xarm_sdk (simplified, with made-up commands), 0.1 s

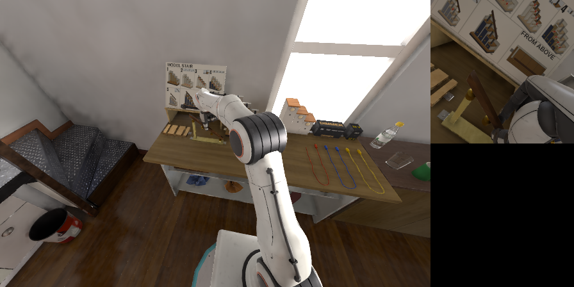R 734 354 129, -2 0 -100, 100 1 -2, 0, tips 22 50 176, 24 80 179, 9 62 98, -14 57 87, -30 57 79. Base. Camera 22 172 718, 69 12 -71, 18 -98 0
arm.set_servo_cartesian([734.0, 354.1, 128.6, -179.0, -0.3, 90.5])
arm.set_gripper_position(0)
arm.move_thumb(21.5, 50.3, 176.3)
arm.move_index(24.1, 79.7, 178.5)
arm.move_middle(9.0, 62.2, 98.0)
arm.move_ring(-13.8, 57.3, 87.4)
arm.move_little(-29.7, 56.8, 78.7)
base.move(0.0, 0.0, 0.0)

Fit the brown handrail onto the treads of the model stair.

arm.set_servo_cartesian([732.5, 352.6, 145.2, -179.0, -0.3, 90.6])
arm.move_thumb(23.4, 66.9, 171.5)
arm.move_index(25.9, 61.4, 171.3)
arm.move_middle(9.0, 62.2, 94.0)
arm.move_ring(-13.8, 58.3, 83.4)
arm.move_little(-29.7, 57.8, 75.7)
